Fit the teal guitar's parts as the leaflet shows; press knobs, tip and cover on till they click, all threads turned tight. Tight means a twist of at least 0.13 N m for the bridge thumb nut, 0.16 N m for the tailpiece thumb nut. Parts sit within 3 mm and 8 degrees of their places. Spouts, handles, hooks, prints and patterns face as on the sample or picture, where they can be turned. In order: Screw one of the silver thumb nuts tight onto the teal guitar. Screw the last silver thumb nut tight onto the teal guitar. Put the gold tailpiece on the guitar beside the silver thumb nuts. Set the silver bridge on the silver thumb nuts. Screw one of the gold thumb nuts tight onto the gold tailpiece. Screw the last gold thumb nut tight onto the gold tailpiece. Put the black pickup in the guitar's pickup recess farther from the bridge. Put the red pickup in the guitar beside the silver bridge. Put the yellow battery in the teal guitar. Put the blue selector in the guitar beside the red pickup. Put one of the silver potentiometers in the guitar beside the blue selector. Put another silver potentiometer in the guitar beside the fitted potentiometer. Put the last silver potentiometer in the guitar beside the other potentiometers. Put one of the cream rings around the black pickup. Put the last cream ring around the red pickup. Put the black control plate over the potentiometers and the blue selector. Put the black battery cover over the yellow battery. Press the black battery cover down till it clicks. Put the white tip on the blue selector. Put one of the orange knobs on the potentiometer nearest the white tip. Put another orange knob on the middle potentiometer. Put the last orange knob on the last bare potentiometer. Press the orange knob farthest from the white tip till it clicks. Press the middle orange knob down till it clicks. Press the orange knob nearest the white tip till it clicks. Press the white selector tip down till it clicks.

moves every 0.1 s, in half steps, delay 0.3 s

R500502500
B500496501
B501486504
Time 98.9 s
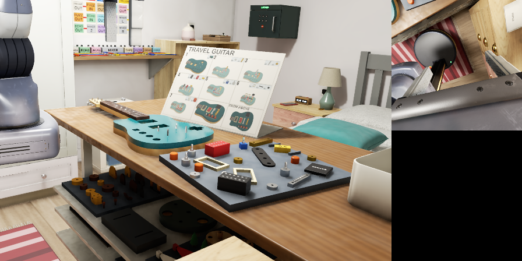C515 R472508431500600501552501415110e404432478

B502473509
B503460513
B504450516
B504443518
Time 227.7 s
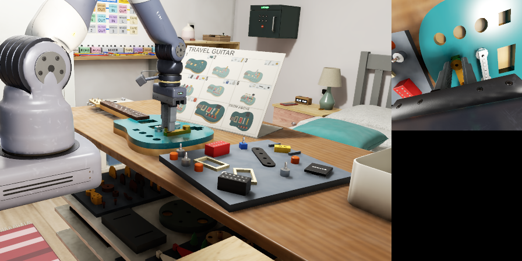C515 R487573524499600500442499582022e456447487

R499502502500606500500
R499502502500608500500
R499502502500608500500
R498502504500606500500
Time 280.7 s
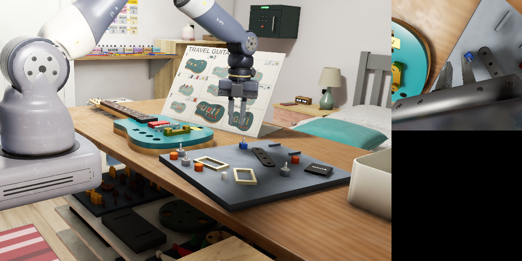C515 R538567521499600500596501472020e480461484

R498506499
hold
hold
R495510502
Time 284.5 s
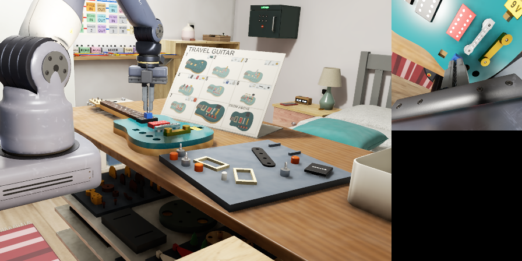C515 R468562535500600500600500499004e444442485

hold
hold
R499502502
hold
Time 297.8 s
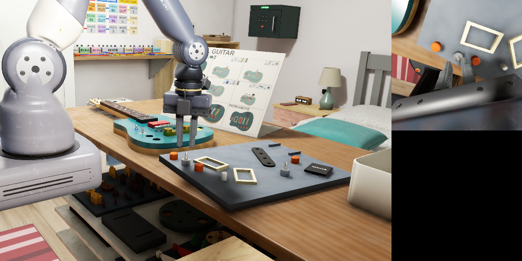C515 R501571477499600500598501478020e461440461

R499512502
R500522500
R500526500
R500522500
R499514502
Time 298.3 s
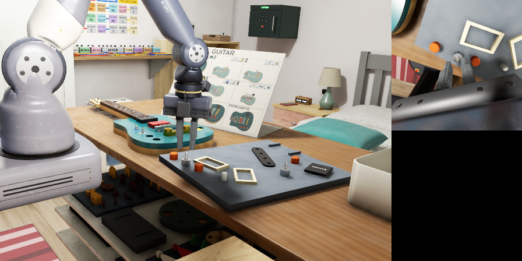C515 R501572477499600500598501478020e463441462

hold
hold
hold
R497502501500500500480
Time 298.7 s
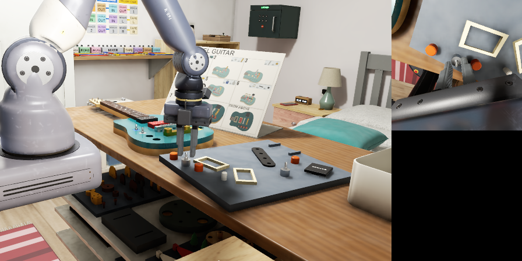C515 R502577477499600500598501478020e466443463

hold
hold
hold
hold
hold
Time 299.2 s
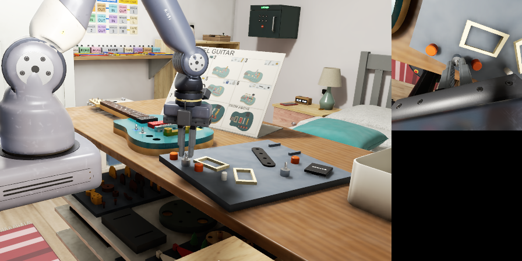C515 R502577477499600500598501478008e466443463

R499494502
R499482502
R493462510
R484440523
R469436547
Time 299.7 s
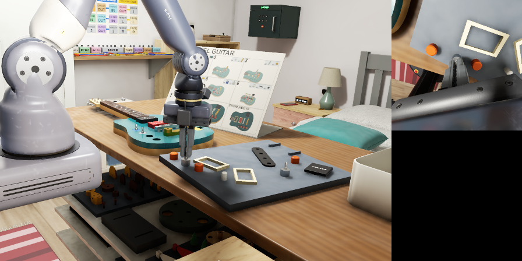C515 R502576477499600500598501478004e466443463

R454452573
R444474588500500500500
R441490593
R440500595
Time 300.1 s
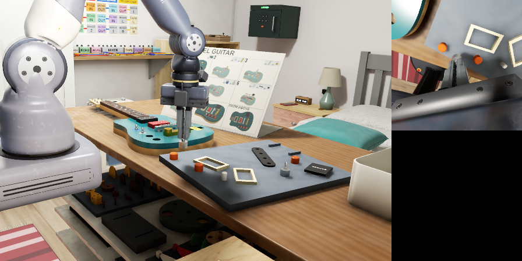C515 R498565482500600500598500478004e455437461

R439506597
R442510592
R446516584
R458520568
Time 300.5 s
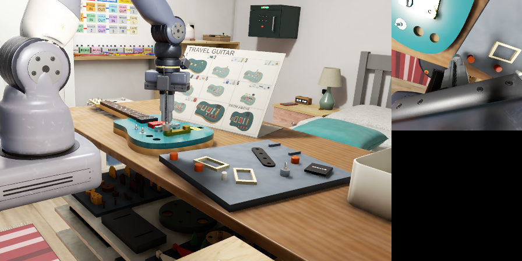C515 R486560501500600499598500478004e447436468

R475526541
R489522517
hold
hold
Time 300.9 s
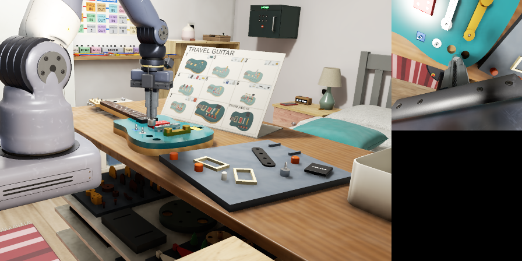C515 R474563519500600499598500478004e445439478

hold
R497514501
R497524501
R500528500
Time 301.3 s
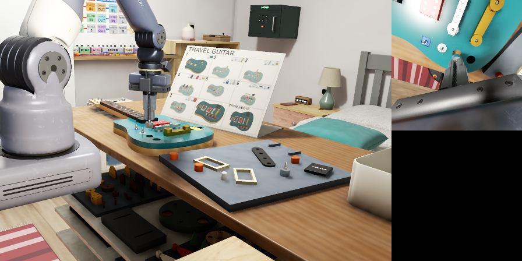C515 R473565521499600500598500478004e446440480

R500526500
R499520502
R499512502
R499508502
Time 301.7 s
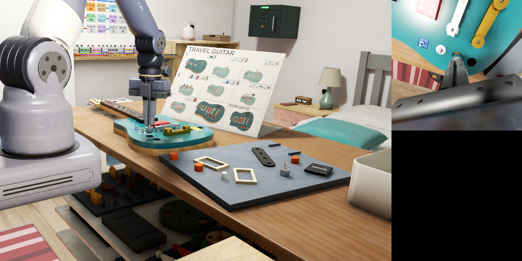C515 R473570521499600500598500478004e447442483

R497508501
hold
hold
hold
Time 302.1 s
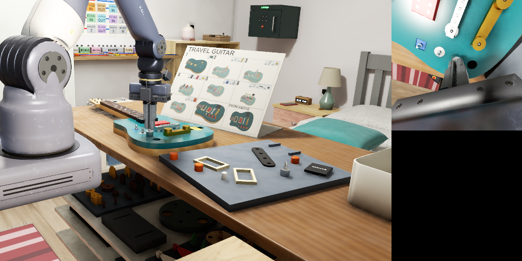C515 R474572521499600500598500478004e449443485

R499508502
R499516502
R499518502
R497516501
R497512501
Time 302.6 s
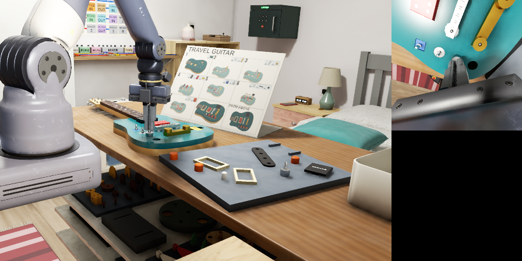C515 R473573521499600500598500478004e449444485

hold
hold
R497502501500500500516
hold
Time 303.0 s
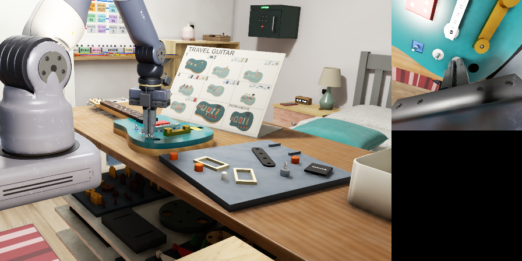C515 R473576521499600500598500478004e450445487

R499502502
hold
hold
hold
R497496501
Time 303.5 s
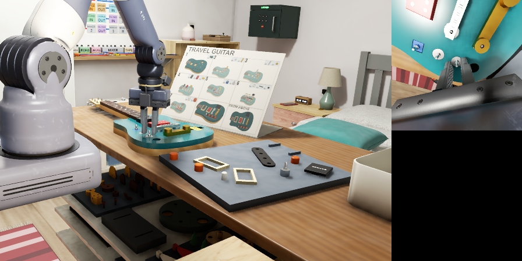C515 R473576521499600500598501478020e450445487

R497482501
R511468492500502500500
R536458478500504500500
R559462463500508500500
R577478450500510500500
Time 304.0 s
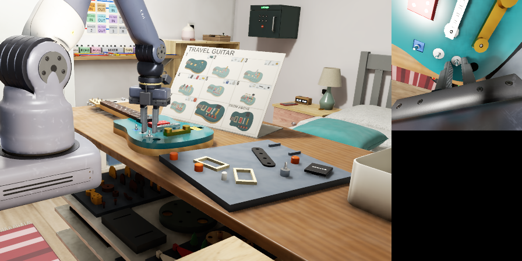C515 R473574520499600500598501478020e449444486

R590492443498512499500
R592498444498512499500
R590502443498512499500
R591502441499512497500
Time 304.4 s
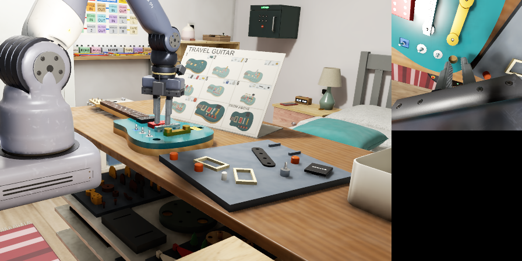C515 R486566513499600500596501473020e452441477

R590502443499512497500
R590502443498512499500
R590502443498512499500
R590502443500512500500
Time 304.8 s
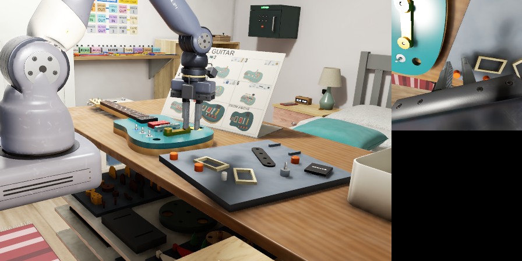C515 R506566500499600500593501464020e461443471

R590502443500512500500
R590502443499512497500
R590502443499514497500
R590504443498514499500
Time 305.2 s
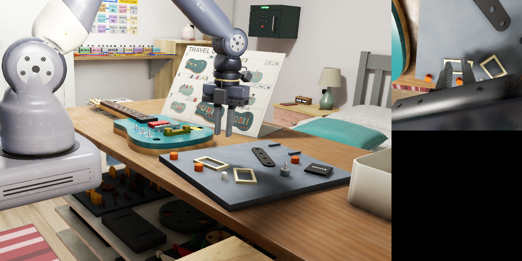C515 R527566487499600500590501456020e472447466

R584510446498512499500
R575518451499510497500
R558524462499508497500
R531526480
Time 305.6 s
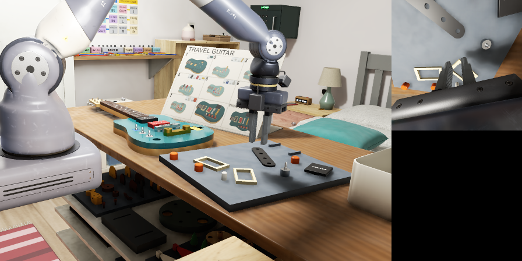C515 R548566474499600500585501447020e484455460

R509520496
R500510500500500500500
hold
hold
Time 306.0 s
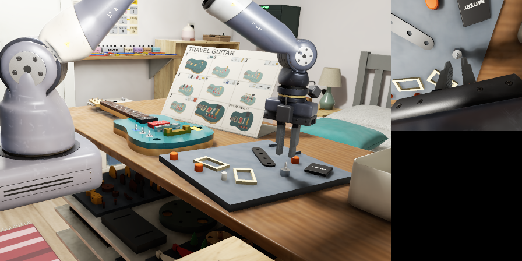C515 R561571466499600500582501442020e492463456

hold
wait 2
R495500502
hold
hold
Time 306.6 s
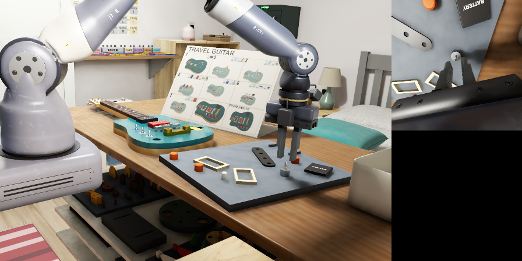C515 R561572466499600500582501442020e493463456

R497500501
hold
R497502501
R500510504
R502520505
R502524505
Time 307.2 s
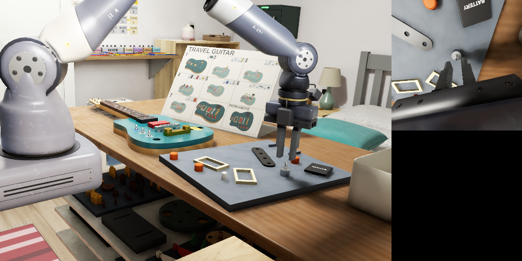C515 R561572466499600500582501442020e493463456

R499522502
R497514501
hold
hold
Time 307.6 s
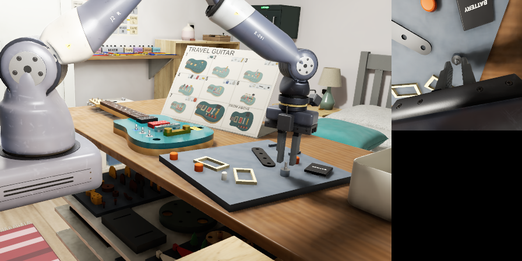C515 R562576467499600500582501442020e495465457

R497500501500500500480
hold
hold
hold
hold
